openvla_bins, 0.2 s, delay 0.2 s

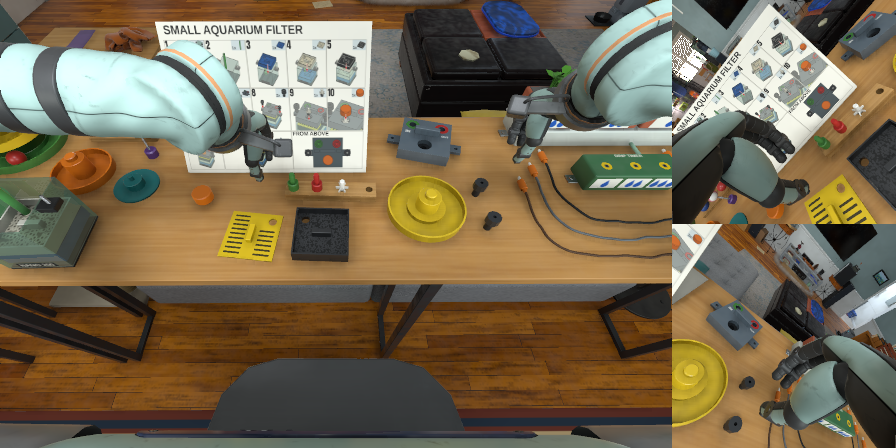R 267 -113 452, 0 55 84, 26 -81 53, 24, tips 12 21 104, 20 57 105, 5 58 105. L -113 -90 468, 0 55 83, -4 83 -55, 29, tips 12 -19 104, 20 -60 105, 5 -60 105. Base. Head 0 54. Camera 547, 0 -55 -83

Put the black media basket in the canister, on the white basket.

128 128 128 128 128 128 78 128 128 128 128 128 128 128 128 128 148 145 152 128 128 128 93 128 128 128 128 128 128 128 128 128 128 128 128 128 128
